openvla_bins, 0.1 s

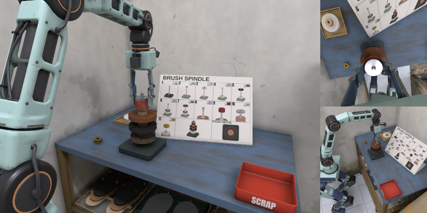R -68 -25 816, 0 95 32, 91 13 -39, 56. Base. Camera 443, 0 -95 -31

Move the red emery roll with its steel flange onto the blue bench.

128 126 127 128 128 128 97 128 128 128
